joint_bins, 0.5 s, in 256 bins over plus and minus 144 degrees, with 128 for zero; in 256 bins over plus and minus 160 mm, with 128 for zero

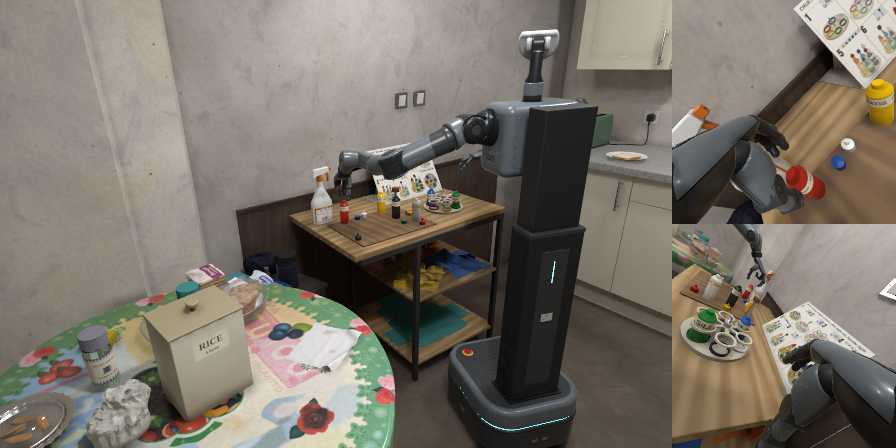R joints 55 26 -22 38 92 -72 -78, 707 -160 135, 7 28 -96, 26 92 29, 96, tips 17 -13 122, 29 106 123, 6 107 125, -18 107 121. L joints -4 70 -4 91 62 -46 12, 533 572 145, 1 0 -100, -99 -13 -1, 59, tips 16 -9 124, 27 -84 125, 6 -84 125, -13 -40 66. Torso joints 745. Base. Camera -1325 986 762, 91 -18 -37, -21 -98 -5

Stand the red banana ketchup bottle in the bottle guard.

128 128 128 128 128 128 128 254 128 128 128 128 128 128 128 128 128 128 128 128 128 127 128 126 128 129 127 156 128 128 128 128 128 128 128 128 128 128 128 128 128 128 128 128
